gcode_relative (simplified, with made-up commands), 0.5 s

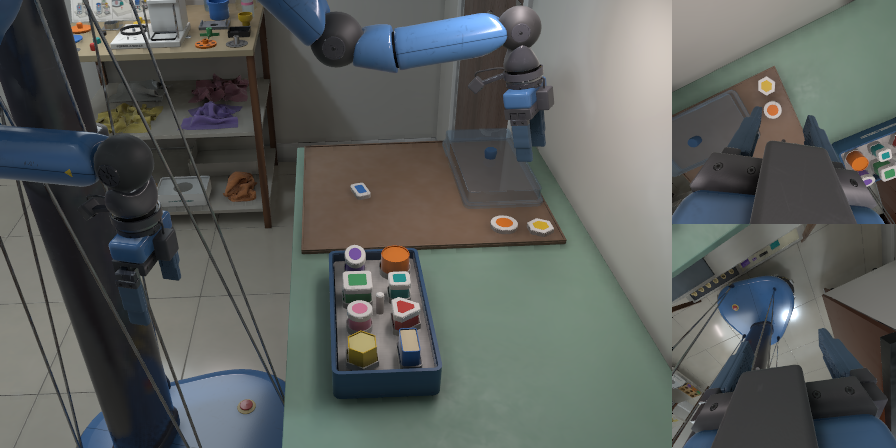R 151 -221 166, 0 0 -100, 0 -100 0, 94. L 693 264 214, 22 -8 -97, -34 -94 0, 61. Base. Camera 607 -883 793, -21 80 -56, 97 23 -3

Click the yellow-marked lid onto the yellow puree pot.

T2 G91 G1 X42.8 Y32.4 Z4.0 A-0.8 B-1.5 C7.7 S60.9
